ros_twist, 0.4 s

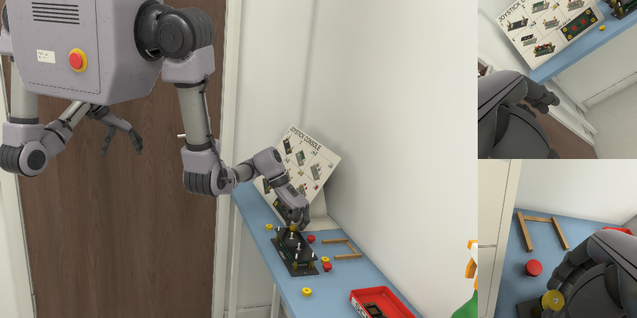R 410 -412 863, 0 0 -100, -15 -99 0, 21, tips 14 29 124, 22 65 126, 5 65 126, -12 42 56, -28 39 52. L 321 189 1019, 0 0 -100, -70 72 0, 96, tips 15 12 123, 26 -105 124, 5 -106 125, -16 -106 122, -40 -102 103. Base. Camera -721 -684 1484, 87 37 -34, 41 -91 6

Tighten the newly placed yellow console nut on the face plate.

right_twist: {linear: {x: -0.003, y: 0.001, z: 0.000}, angular: {x: -0.01, y: -0.01, z: 1.95}}
right_gripper: {position: 0.031}
right_thumb: {thumb_x: 0.002, thumb_y: -0.011, thumb_z: 0.002}
right_index: {index_x: 0.003, index_y: 0.019, index_z: -0.002}
right_middle: {middle_x: 0.000, middle_y: 0.014, middle_z: -0.001}
right_ring: {ring_x: 0.000, ring_y: -0.003, ring_z: 0.013}
right_little: {little_x: 0.000, little_y: -0.001, little_z: 0.011}
left_twist: {linear: {x: 0.000, y: 0.000, z: 0.000}, angular: {x: 0.00, y: 0.00, z: 0.00}}
left_gripper: {position: 0.096}
left_thumb: {thumb_x: 0.000, thumb_y: 0.000, thumb_z: 0.000}
left_index: {index_x: 0.000, index_y: 0.000, index_z: 0.000}
left_middle: {middle_x: 0.000, middle_y: 0.000, middle_z: 0.000}
left_ring: {ring_x: 0.000, ring_y: 0.000, ring_z: 0.000}
left_little: {little_x: 0.000, little_y: 0.000, little_z: 0.000}
cmd_vel: {linear: {x: 0.000, y: 0.000}, angular: {z: 0.000}}
